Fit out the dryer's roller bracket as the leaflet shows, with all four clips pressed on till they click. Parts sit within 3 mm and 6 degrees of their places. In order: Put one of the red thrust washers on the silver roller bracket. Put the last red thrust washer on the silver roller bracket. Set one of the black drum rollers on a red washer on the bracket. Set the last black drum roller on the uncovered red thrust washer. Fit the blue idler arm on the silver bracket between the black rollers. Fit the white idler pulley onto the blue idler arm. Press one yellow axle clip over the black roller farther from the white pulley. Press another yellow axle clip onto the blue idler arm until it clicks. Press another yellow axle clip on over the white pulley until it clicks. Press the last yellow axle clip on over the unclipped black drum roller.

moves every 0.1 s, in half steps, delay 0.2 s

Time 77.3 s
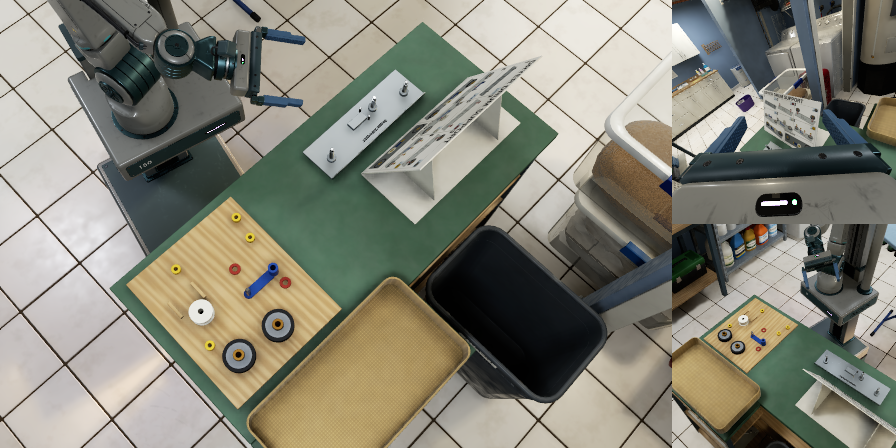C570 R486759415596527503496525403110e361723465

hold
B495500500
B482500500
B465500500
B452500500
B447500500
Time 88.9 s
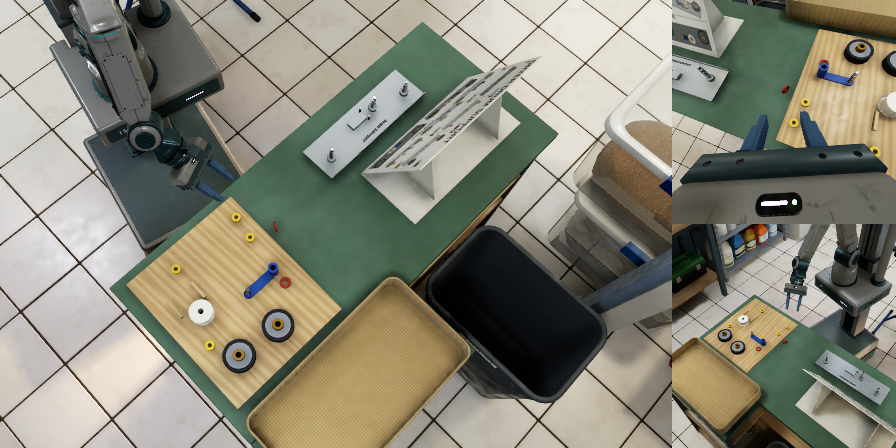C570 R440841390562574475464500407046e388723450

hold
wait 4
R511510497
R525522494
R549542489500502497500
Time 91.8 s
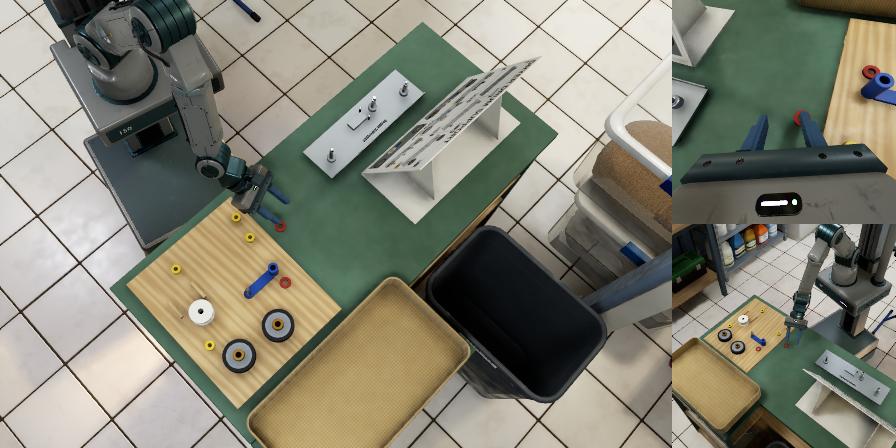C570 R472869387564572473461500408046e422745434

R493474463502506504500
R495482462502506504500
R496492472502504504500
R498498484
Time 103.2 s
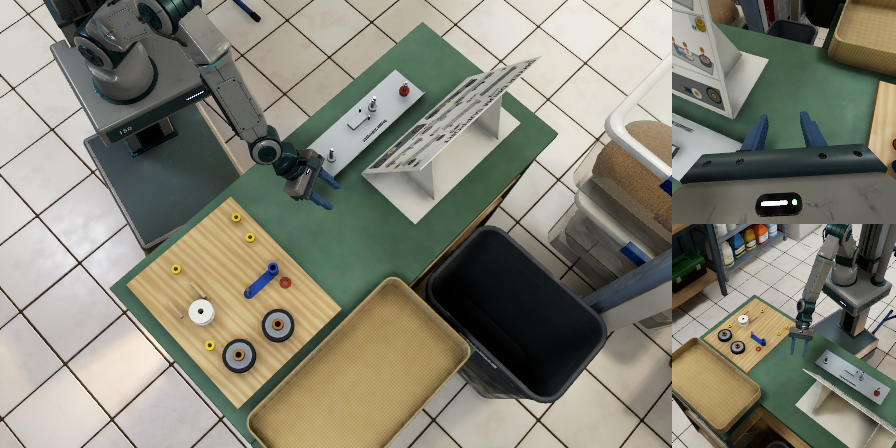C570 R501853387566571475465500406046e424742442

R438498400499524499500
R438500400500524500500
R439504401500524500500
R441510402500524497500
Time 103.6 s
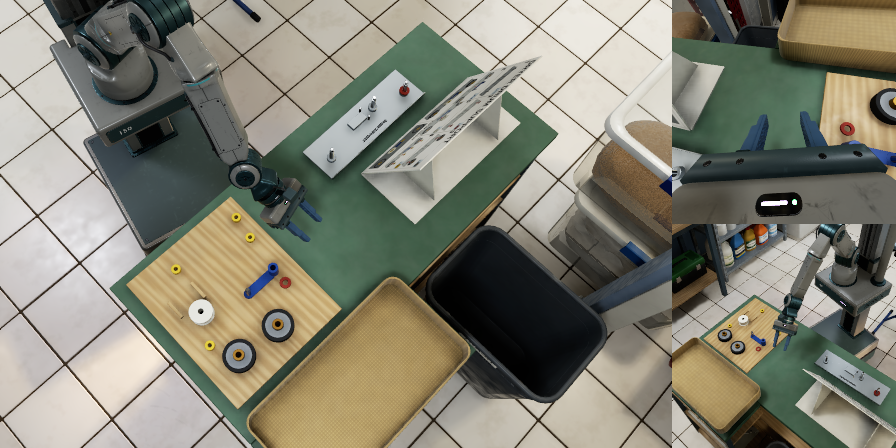C570 R489853367561570464450500414046e421743435

R445530412499520499500
R456546428500512500500
R470548453500506500500
R482536472
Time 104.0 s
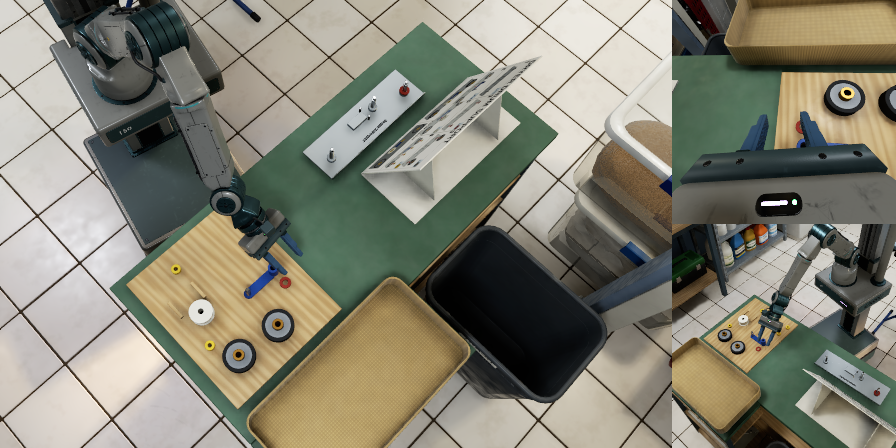C570 R477857348555570455437500422046e420747427

R496520490
hold
hold
hold
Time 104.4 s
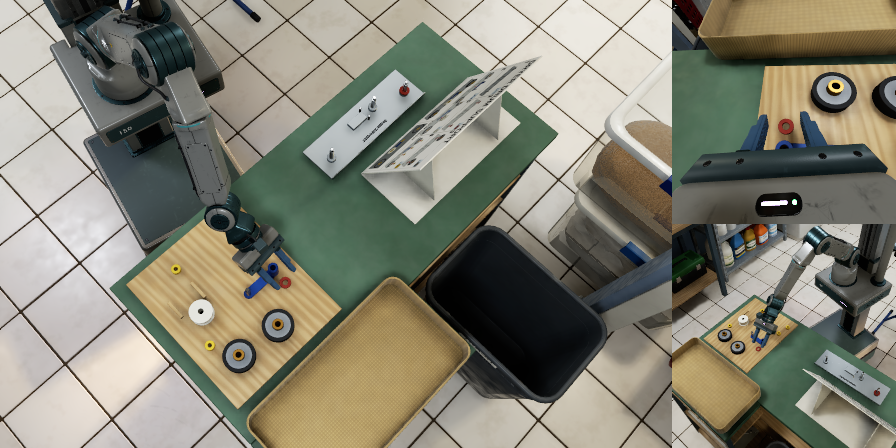C570 R474864343555570454436500423046e422753421

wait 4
R499506499
R500516497
R503528497
R506534497
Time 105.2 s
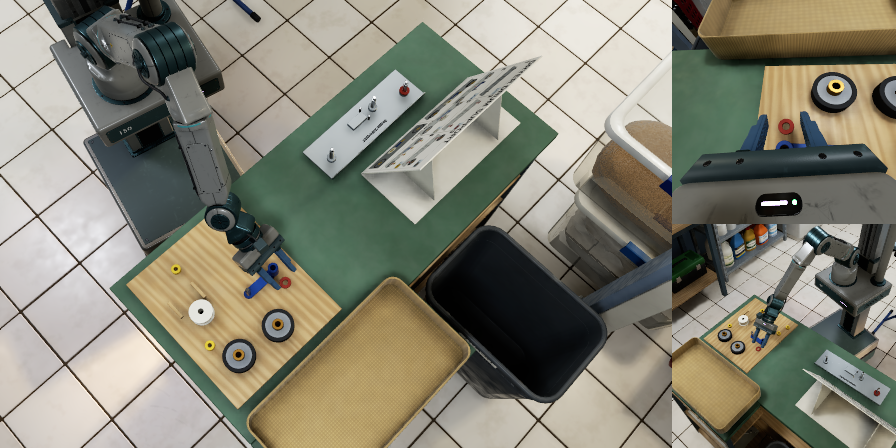C570 R474864343555570454436500423046e422754421

R504530496
R501522496
R500512497
hold
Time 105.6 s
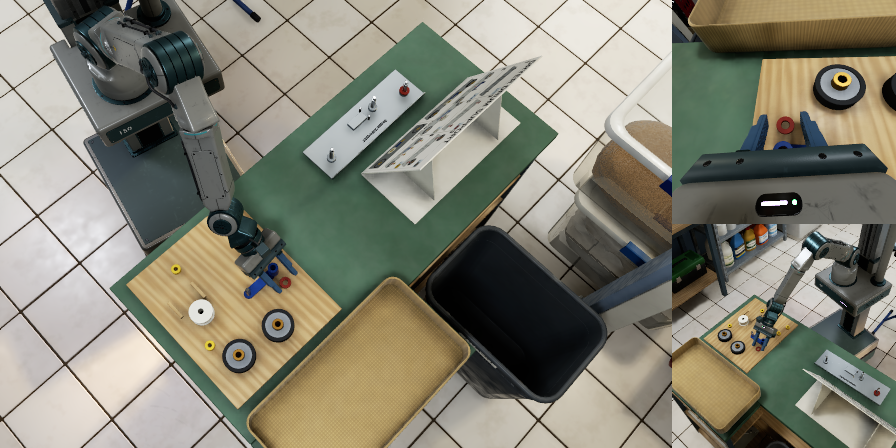C570 R475870342555570454436500423046e425758419

hold
R500500500500500500460
R500500500500500500460
R500500500500500500460
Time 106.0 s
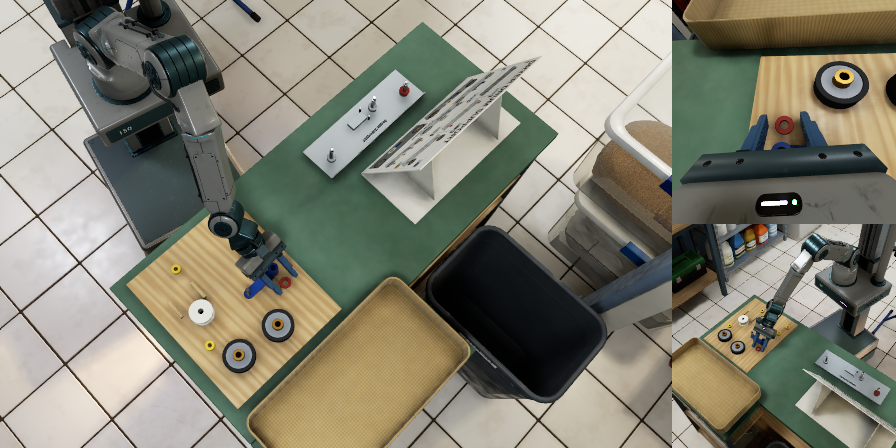C570 R475871342555570454436500423046e426759419

R499500501500500500490
R499500501500500500490
R500500500500500500490
hold
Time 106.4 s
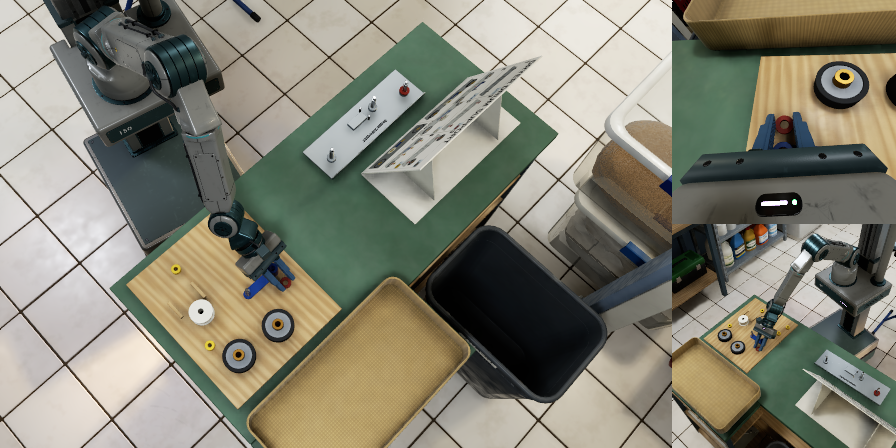C570 R475871342555570454436500423025e426759419

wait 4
R500486500
R499468501
R500438506
R503420517500498500500
R514424549500490500500
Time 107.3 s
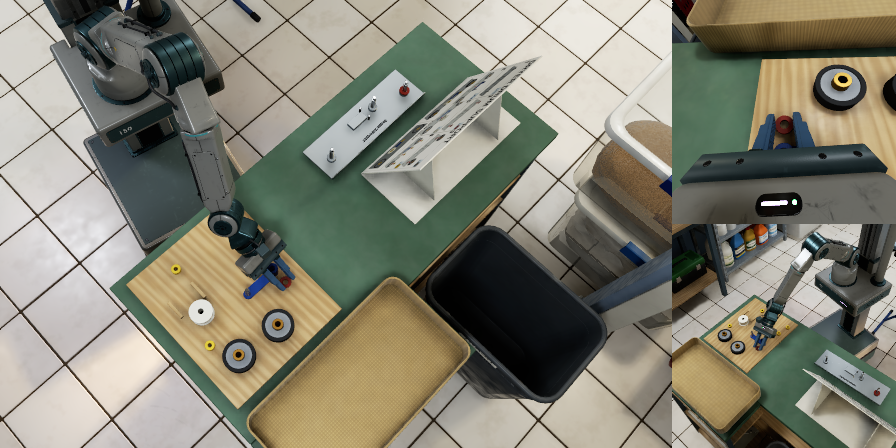C570 R475869342555570454436500423025e425757420

R522448581500480500500
R530474603500476500500
R531492610500474500500
R531500612500474500500
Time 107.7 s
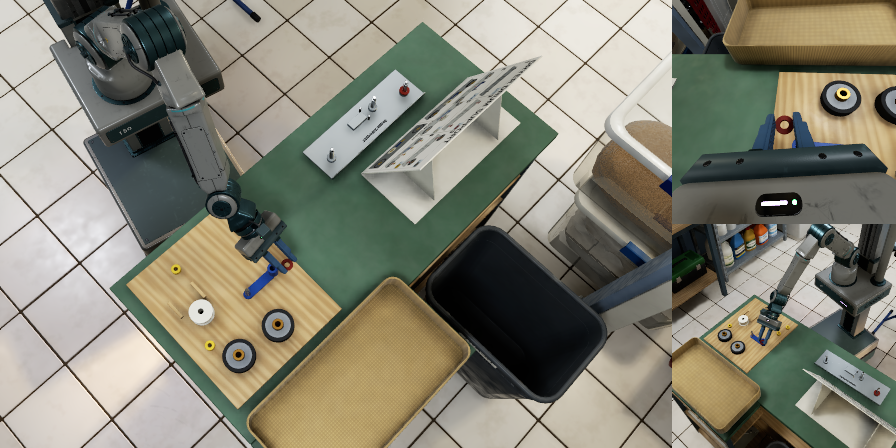C570 R477855351558570458441500419025e418746427

R530502614500474500500
R530502614501474501500
R530502614501474501500
R530502614500474500500
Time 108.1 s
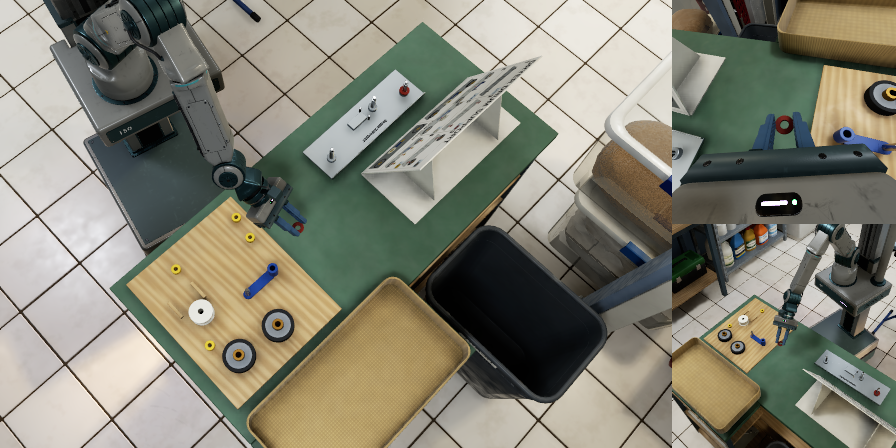C570 R484854374565570469457500410025e418741436

R530502614500474500500
R530502614500474500500
R530500611501474499500
R527500608501476499500
